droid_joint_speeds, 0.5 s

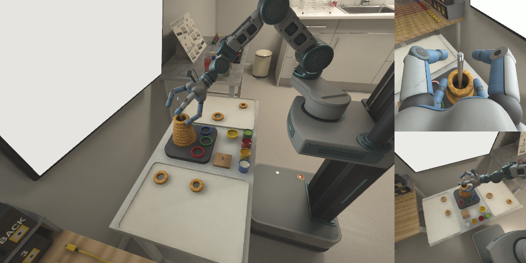R joints 66 -78 41 103 -39 -14 100, 630 161 188, 50 72 -47, 40 -68 -62, 89, tips 0 -49 157, 48 0 157, 0 59 157, -59 0 158. Torso joints 582. Base. Camera 351 716 632, 25 -69 -67, -96 -29 -6

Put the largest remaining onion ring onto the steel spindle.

[0.00, 0.00, 0.00, 0.00, 0.00, 0.00, 0.00, 0.34, 0.000, -0.028, 0.002, 0.030, 0.000, 0.002, 0.000, 0.025, 0.002, -0.028, 0.000, 0.003, 0.000, 0.000, 0.000, 0.000]
